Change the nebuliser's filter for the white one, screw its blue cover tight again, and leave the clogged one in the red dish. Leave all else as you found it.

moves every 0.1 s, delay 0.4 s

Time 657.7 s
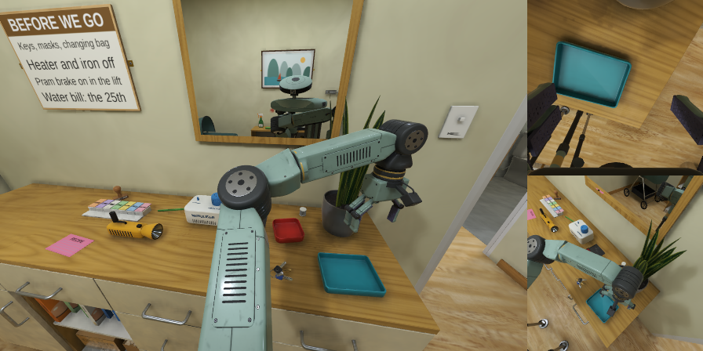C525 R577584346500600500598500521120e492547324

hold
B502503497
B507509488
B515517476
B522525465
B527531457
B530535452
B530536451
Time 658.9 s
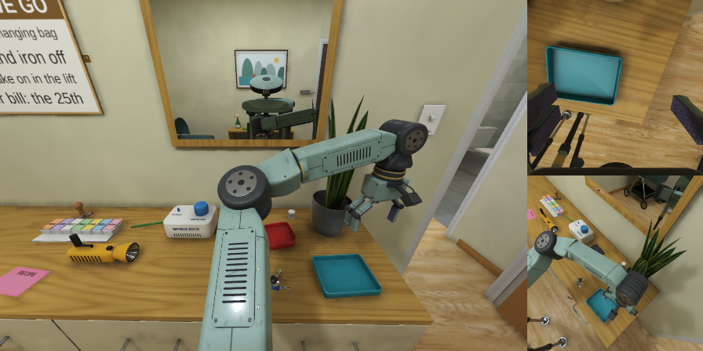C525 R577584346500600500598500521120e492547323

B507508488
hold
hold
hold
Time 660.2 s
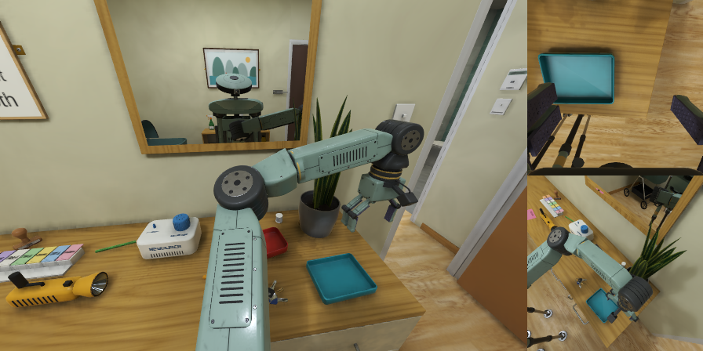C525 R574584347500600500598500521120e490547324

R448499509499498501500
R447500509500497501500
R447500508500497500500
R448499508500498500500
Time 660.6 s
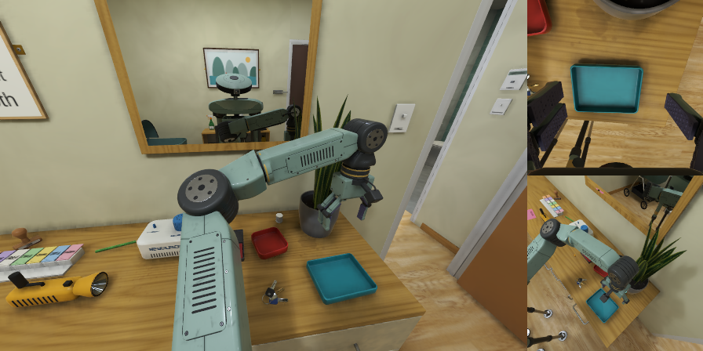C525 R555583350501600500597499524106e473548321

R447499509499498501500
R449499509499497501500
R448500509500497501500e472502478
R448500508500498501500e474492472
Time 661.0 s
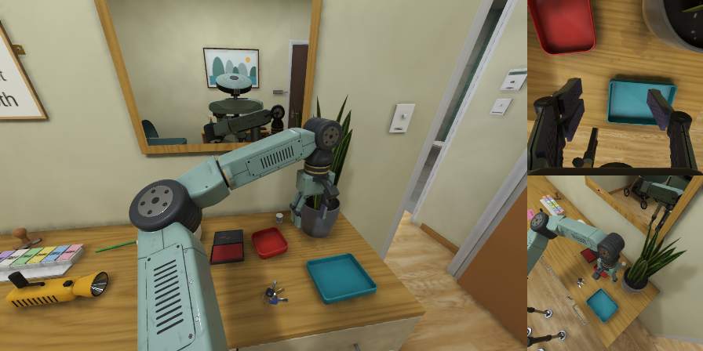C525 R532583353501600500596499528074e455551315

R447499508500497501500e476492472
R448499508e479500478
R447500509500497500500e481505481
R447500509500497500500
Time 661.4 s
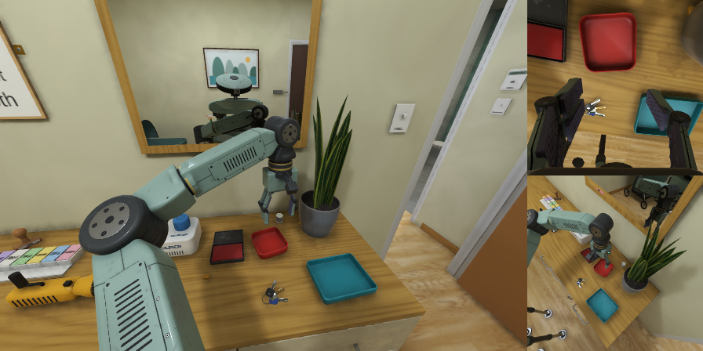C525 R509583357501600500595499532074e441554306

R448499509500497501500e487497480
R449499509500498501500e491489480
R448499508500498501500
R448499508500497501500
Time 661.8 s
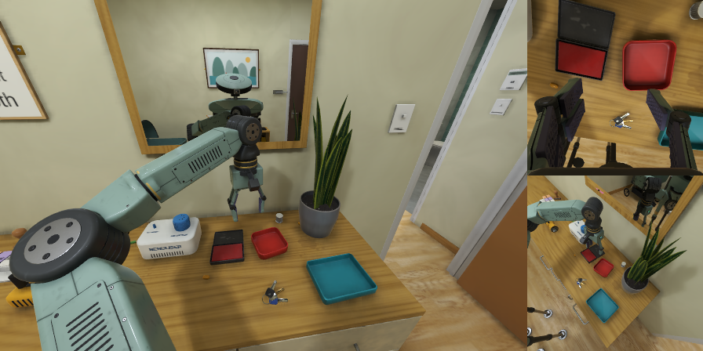C525 R486583361501600500594499535074e432553296

R448499509500497500500
R448500509501497500500
R448501508501497501500
R455503507500498501500
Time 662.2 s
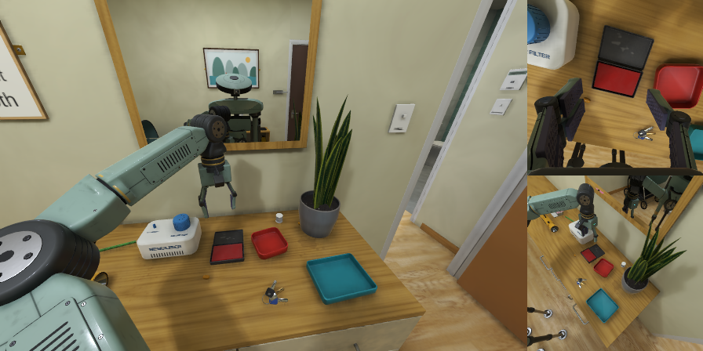C525 R463582365500600500592500539074e427552288

R463506506500498501500
R476508505
R488508503
R497505501
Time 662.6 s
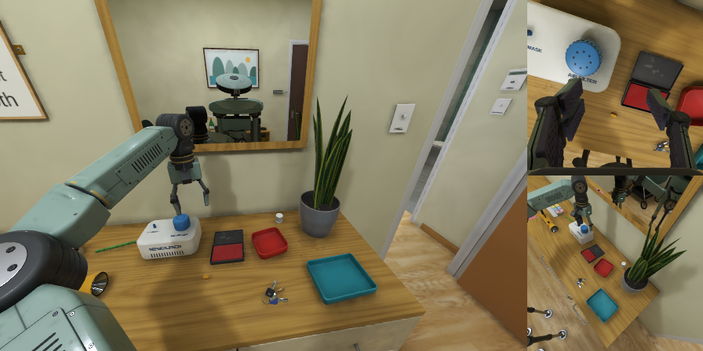C525 R441582368501600500590499543074e424554285

R500502500
hold
hold
R501505500
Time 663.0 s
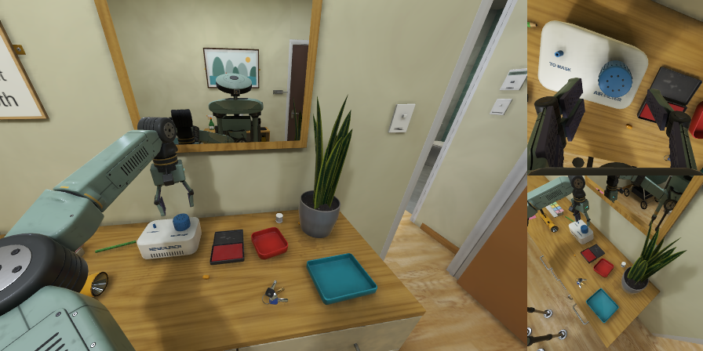C525 R429585370500600500590500544074e424555286

R501511501
R500519501
R500525500
R500525500
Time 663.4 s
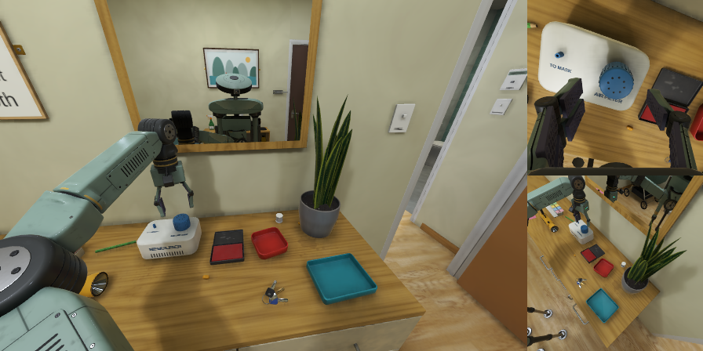C525 R429586370500600500590500544074e424556286

R501520500
R501514500
R500509500500500500466
R499506500
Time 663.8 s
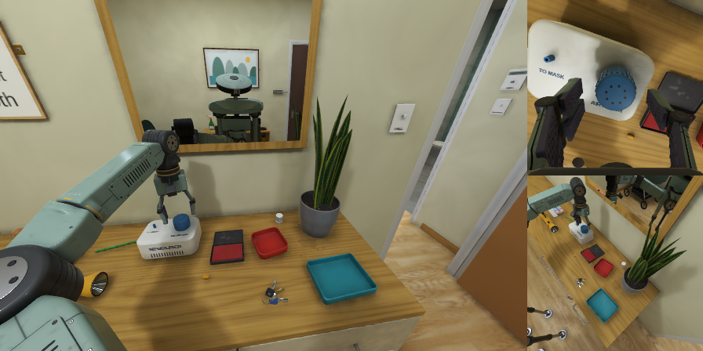C525 R429595370500600500590500544074e422559285

R499504500
hold
hold
hold
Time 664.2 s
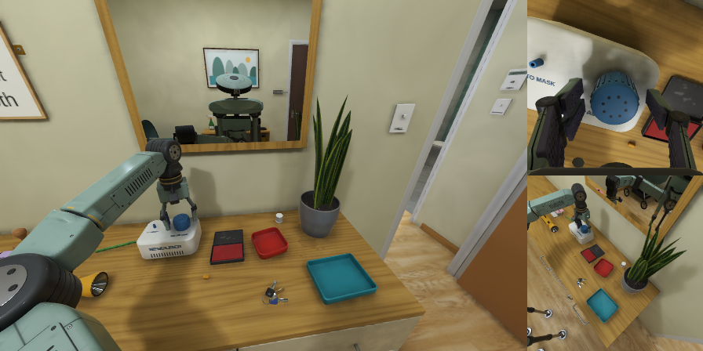C525 R429600370500600500590500544070e420563284

R500500500500478500500
R499500500500456500500
R499500500500446500500
R499500500500445500500
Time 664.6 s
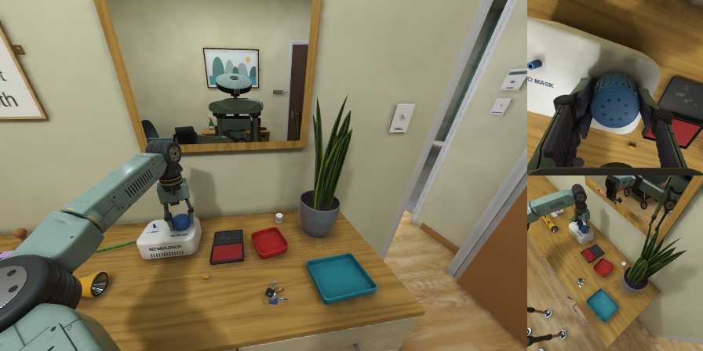C525 R429601370500600500590500544049e420563284

R499500500500443500500
R499500500500444500500
R499500500500444500500
R500500500500444500500
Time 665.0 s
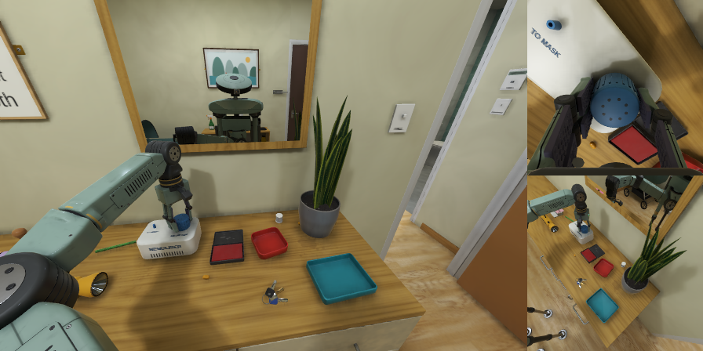C525 R429601370500600500548500588049e420562283

R500500500500444500500
R500500500500445500500
R500500500500445500500
R500500500500445500500
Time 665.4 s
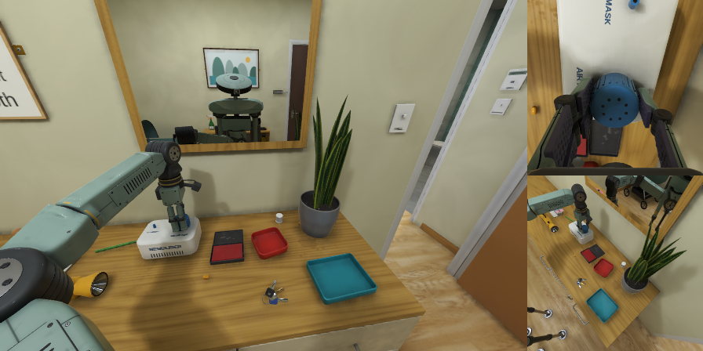C525 R429601370500600500466500594049e421559282

R500500500500444500500e504487497
R500500500500444500500
R500500500500443500500e502495499
R500500500500444500500e500501500
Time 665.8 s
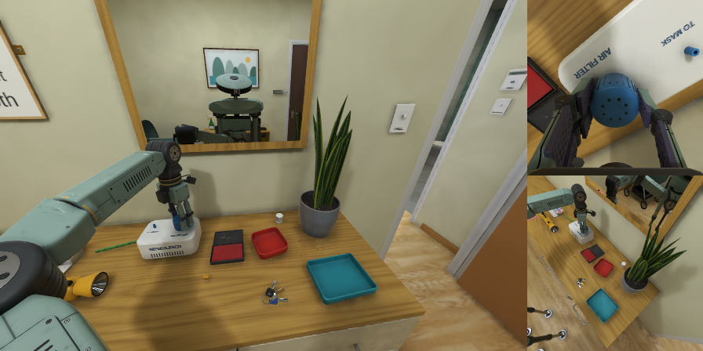C525 R429601370500600500408500538049e422555282

R500500500500445500500
R500500501500444500500e501499501
R500500501500444500500e499502501
R500500501500444500500
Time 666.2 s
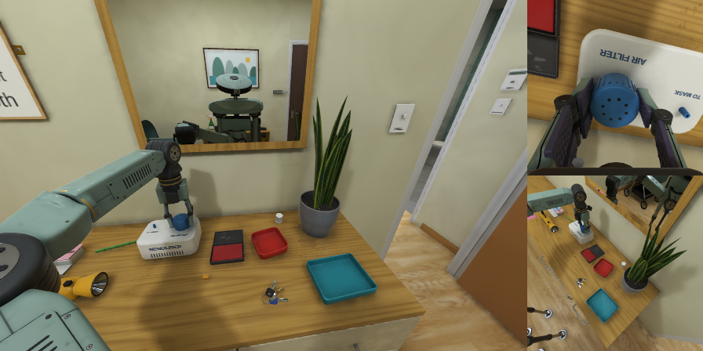C525 R429600370500600500410500457049e423551281

R500500501500444500500e500502501
R500500501500444500500
R500500501500445500500e502496500
R500500501500445500500e500500501
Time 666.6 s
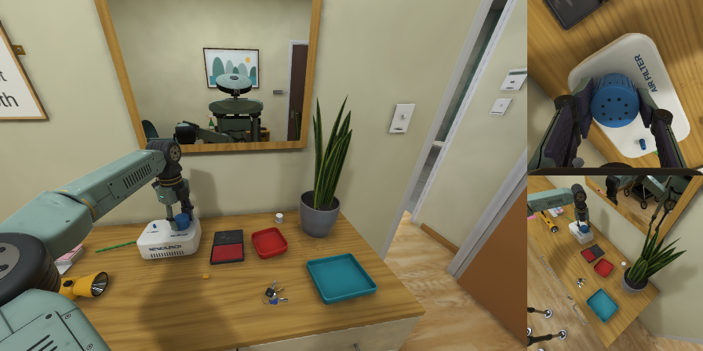C525 R430601370500600500471500404049e423551281

R500500501500447500500e499503502
R499500501500455500517
R500500501500473500500
R500500501500491500500
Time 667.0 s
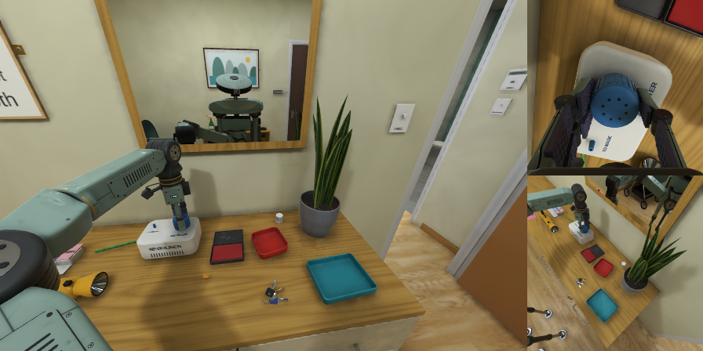C525 R430600370500600500552500415049e424550281

hold
R500500500500500500500
hold
hold
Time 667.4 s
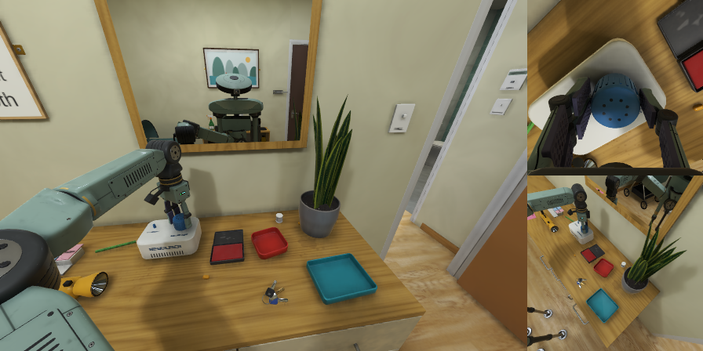C525 R430600371500600500588500453060e424550281

hold
R500500499500523500500
R499500499500547500500
R499500500500555500500
R500500500500555500500
R500500500500556500500
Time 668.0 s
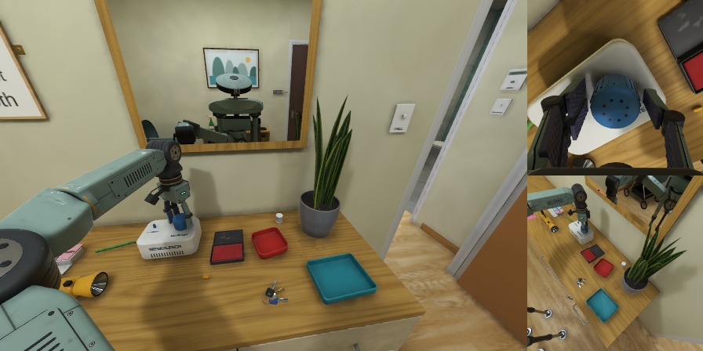C525 R430600371500600500589500453066e424550281

R500500500500555500500
R500500500500557500500
R500500500500556500500
R500500500500555500500
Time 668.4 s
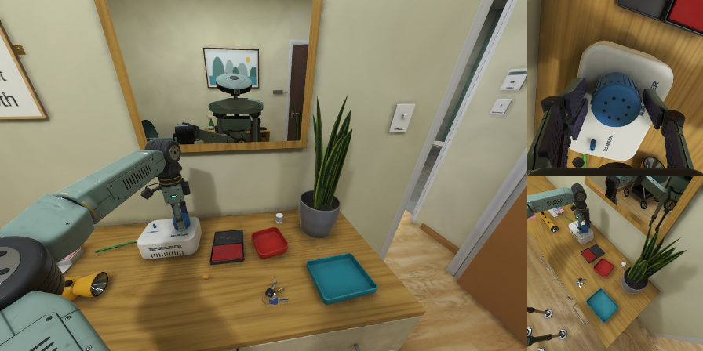C525 R429600370500600500532500405066e422553281

R500500500500555500500
R500500500500556501500
R500500500500557500500
R500500500500556500500
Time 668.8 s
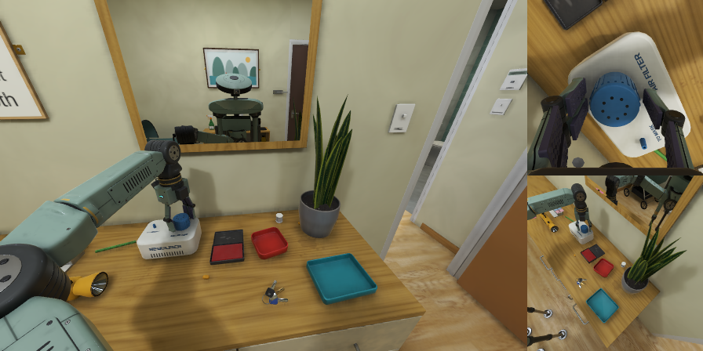C525 R429600370500600500451500413066e421557282

R500501500500556500500
R501500500500556500500e500499498
R500500500500556500500
R499500500500554500500
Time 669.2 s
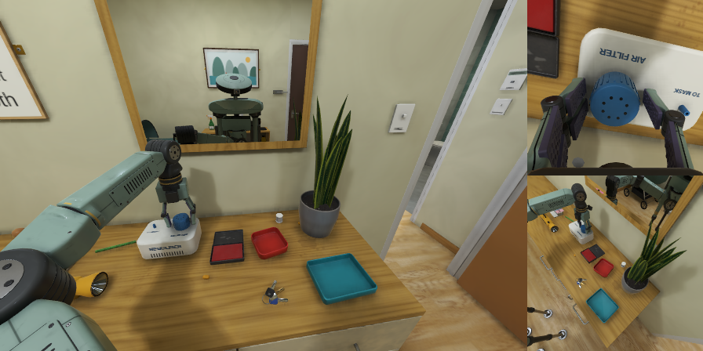C525 R429600370500600500403500477066e420560283

R500500501500555500500
R500500501500555500500e501496499
R500500500500556500500
R500500499500556500500e500498499
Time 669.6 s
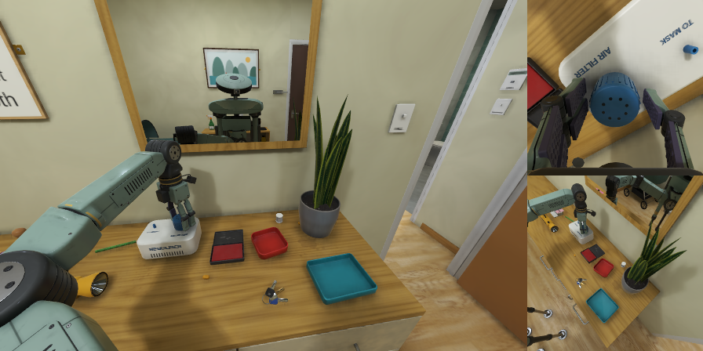C525 R429600370500600500418500558066e420561283

R500500500500556500500
R500500500500556500500
R500500500500556500473e500498499
R500500500500556500500e501494499
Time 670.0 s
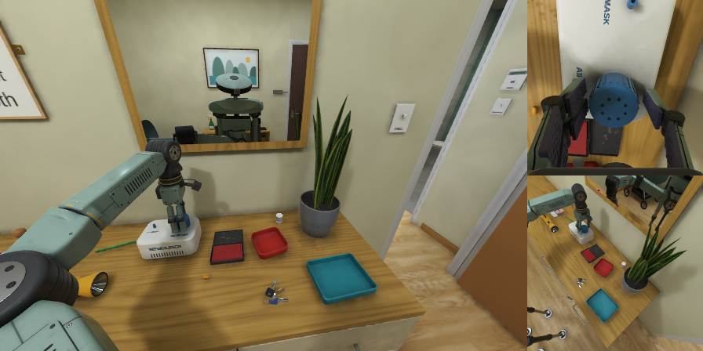C525 R429600370500600500487500599066e420561283

R500499500500551500500
R500500500500531500500
R500501500500512500500
hold
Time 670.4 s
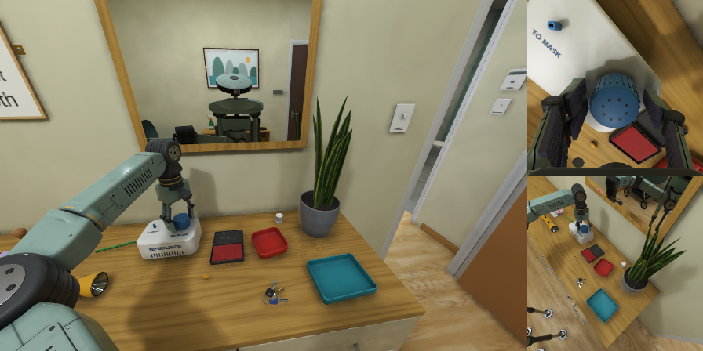C525 R429600370500600500566500575066e420561283

hold
hold
hold
R500501500500476500500
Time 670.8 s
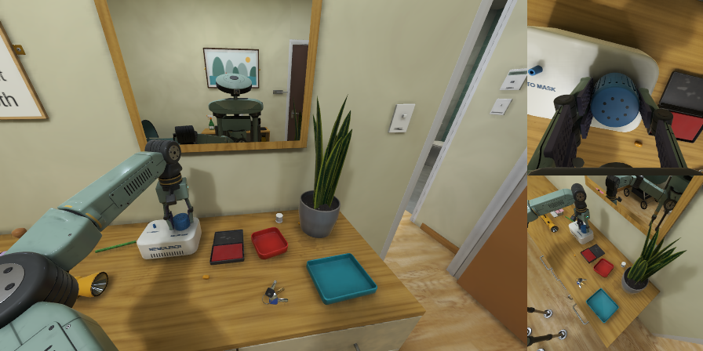C525 R429600370500600500594500535049e420561283

R499500500500453500500
R499500500500445500500
R500500500500444500500
R500500500500444500500
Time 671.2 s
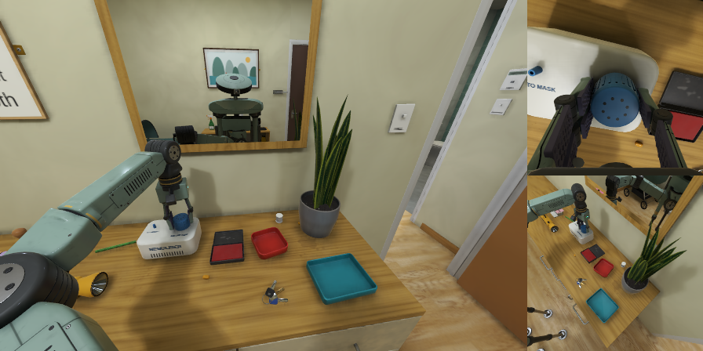C525 R429600370500600500592500539049e420562283

R500500500500445500500
R500500500500444500500
R500500500500443500500
R500500500500445500500
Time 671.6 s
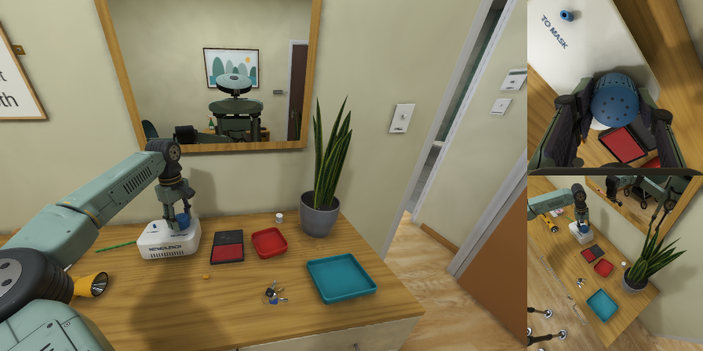C525 R429600370500600500534500594049e421559282

R500500500500444500500
R500500500500444500500
R500500500500445500500
R500500500500444500500
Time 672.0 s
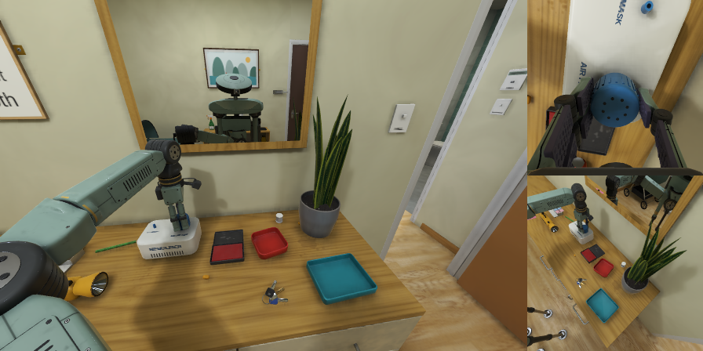C525 R429600370500600500453500588049e422555282

R500500501500444500500e501498500
R500500501500444500500
R500500501500445500500e499503500
R500500501500445500500
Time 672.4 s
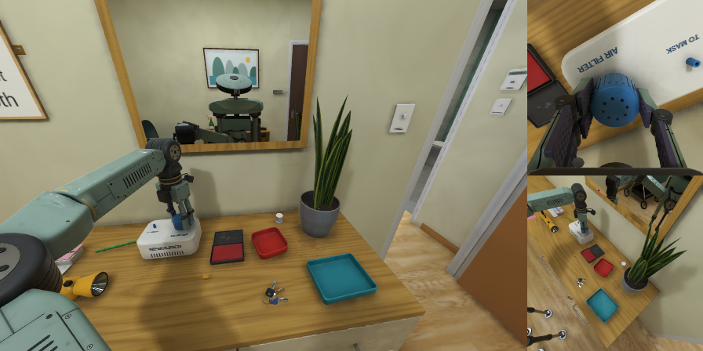C525 R429600370500600500403500525049e423551281

R500500501501443500500e501497499
R500500501500444500500e499503500
R500500501500444500500
R500500501500445500500e501498500
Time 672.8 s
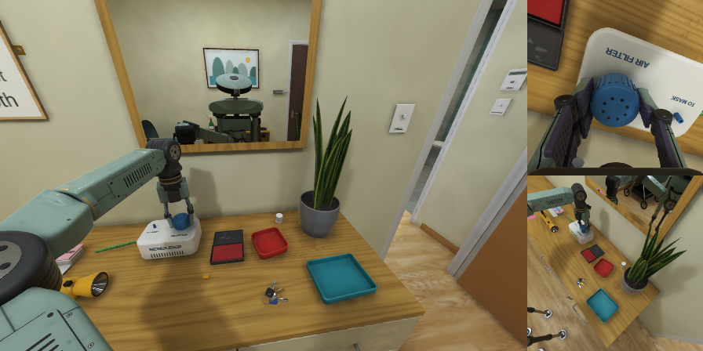C525 R429600370500600500417500444049e423550281

R499500501500443501500e499503500
R499500501500445501500
R499500501500445500500
R499500501500444500500
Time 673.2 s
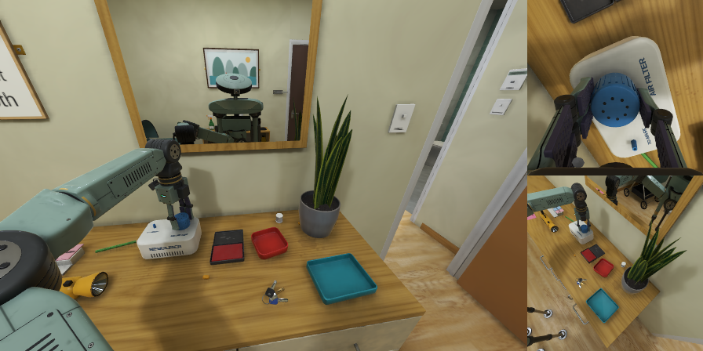C525 R430600370500600500486500401049e424550281

R499500501500448500517
R499500500500467500500
R500500500
hold
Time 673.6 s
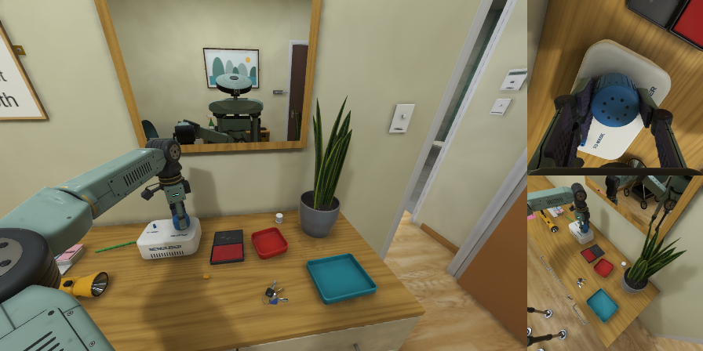C525 R429600370500600500564500423049e424549281

hold
hold
hold
hold
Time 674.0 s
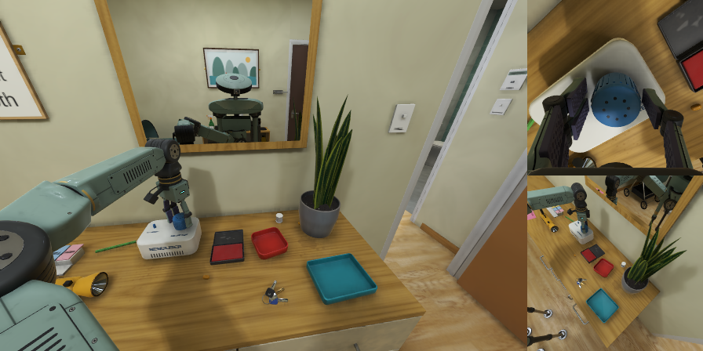C525 R429600370500600500588500453066e425546280

R500500500500517500500
R500500500500536500500
R500500500500548500500
R500500500500552500500
R500500500500554500500
R500500500500555500500
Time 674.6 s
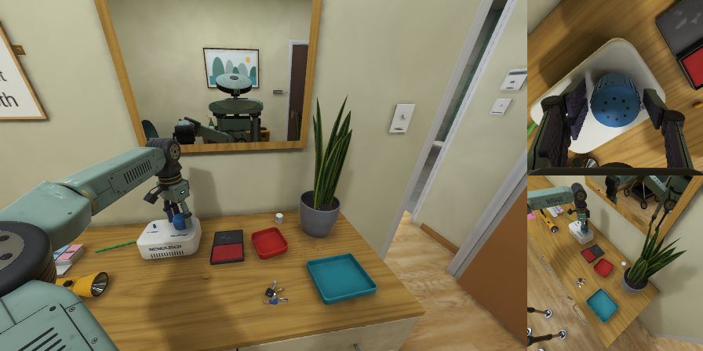C525 R429600370500600500583500445066e425547281

R500500500500556500500
R500500500500557501500
R500500500500557500500
R500500500500557500500
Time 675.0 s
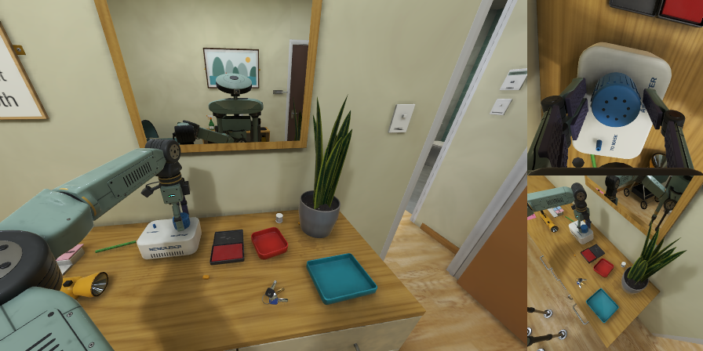C525 R429600370500600500523500403066e423551281

R500500500500556500500
R500500500500555500500
R500500500500556500500
R500501500500555500500
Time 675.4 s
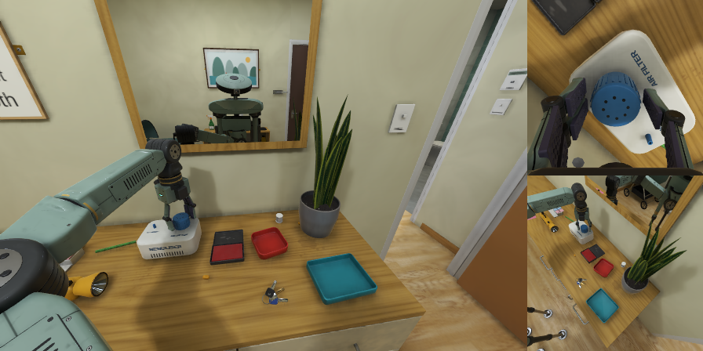C525 R429599370500600500442500418066e422555282

R500501500500555500500
R500500500500555500500
R500500500500556500500
R500500500500556500500e500499498
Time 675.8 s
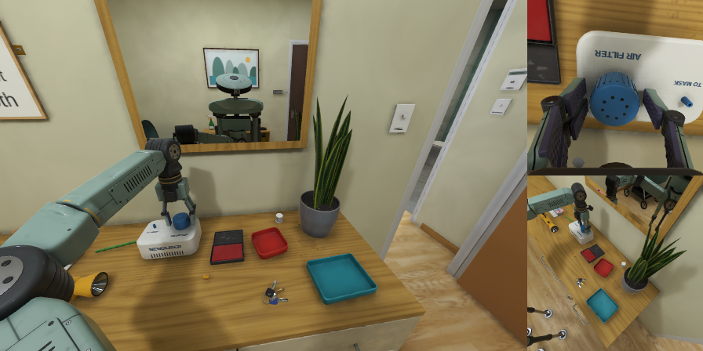C525 R429599370500600500401500489066e421558283

R500500500500555500500
R500499500500556500500
R500500500500556500500
R500501500500555500500e501495499
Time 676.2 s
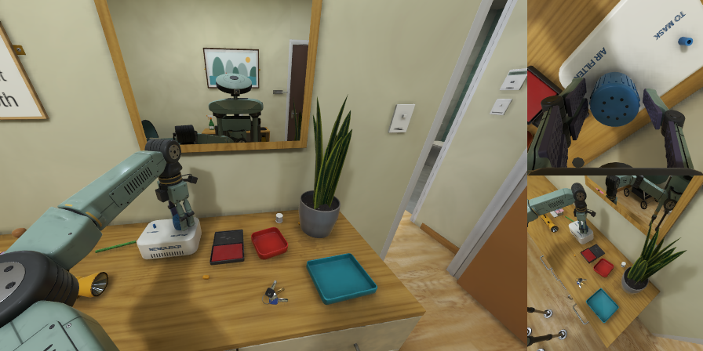C525 R429600370500600500425500566066e420561283

R500501500500556500500
R500499500500556500500
R500500500500555500500
R500500500500554500473
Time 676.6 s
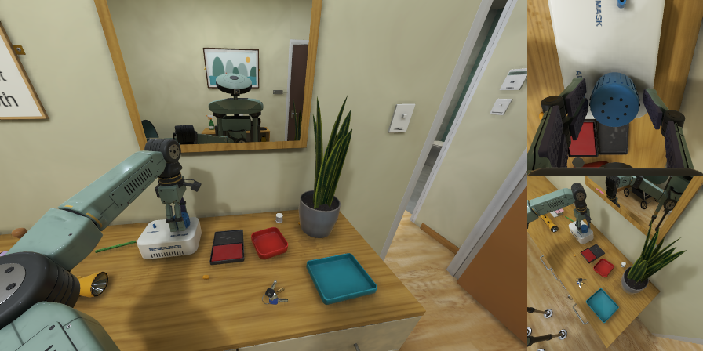C525 R429599370500600500497500600066e420562283

R500500500500542500500
R500500500500529500500
R500500500500515500500
hold
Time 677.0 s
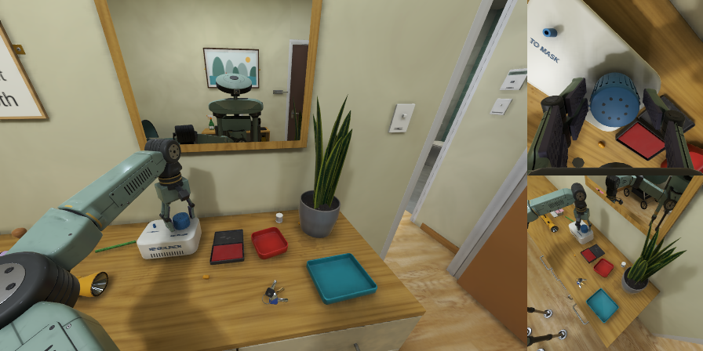C525 R429599370500600500573500568066e420562283

hold
hold
hold
R500500500500482500500
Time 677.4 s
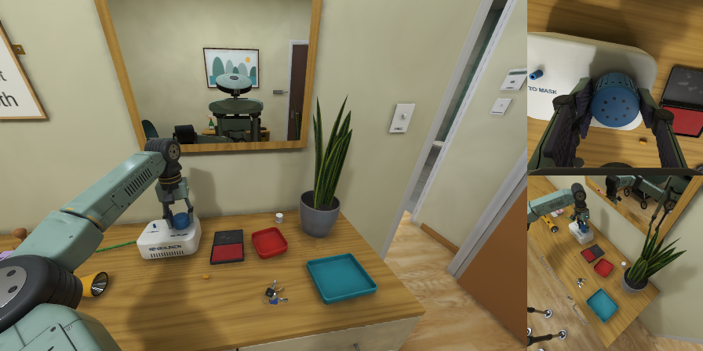C525 R429599370500600500596500528050e420563284

R500500500500464500500
R499500500500453500500
R499500500500447500500
R500500500499445500500
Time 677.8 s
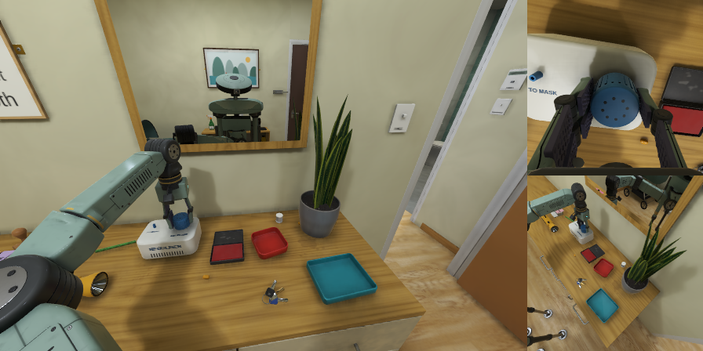C525 R429599370500600500596500528049e420563284

R500500500499444500500
R500500500500444500500
R500500500500444500500
R500500500500445500500
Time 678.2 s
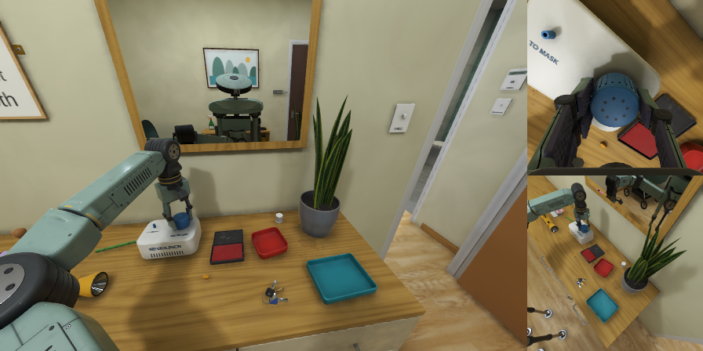C525 R429599370500600500560500580049e420561283

R500500500500444500500e503488498
R500500500500444500500
R500500500500445500500
R500500500500444500500
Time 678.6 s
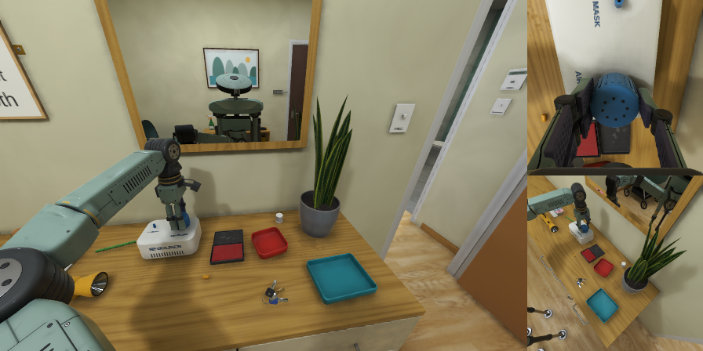C525 R429599370500600500480500598049e421558282

R500500500500444500500
R500500501500444500500
R500500501500444500500e502496500
R500500501500443500500e500501500
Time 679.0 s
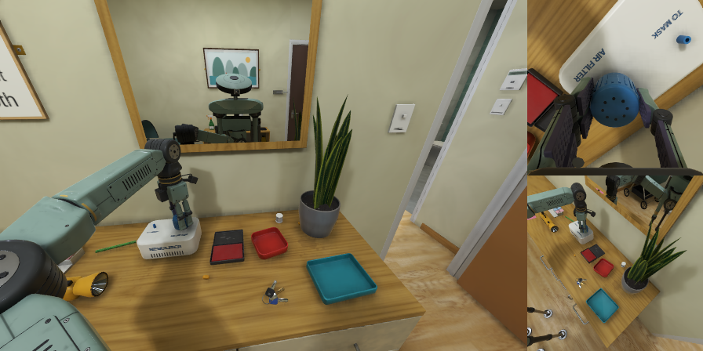C525 R429599370500600500414500551049e422554281

R500500501500444500500
R500500501500445500500e501499500
R500500501500443500500e500501500
R500500501500444500500
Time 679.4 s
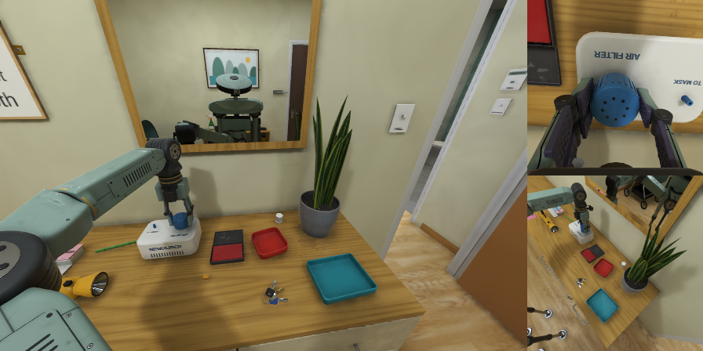C525 R429599370500600500404500471049e423550281

R500500501500444500500e499502500
R500499501500444500500
R500499501500445500500e501498498
R500498501500444500500e500502501
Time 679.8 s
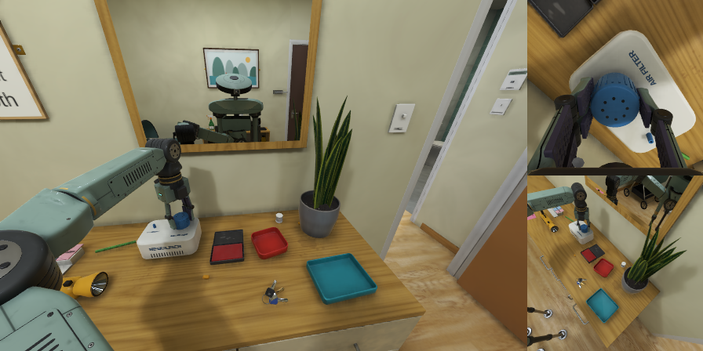C525 R429599370500600500458500409049e424550281

R499498501500446500500e500501501
R499498500500456500500
R500498500500471501500
R500499500500486501500
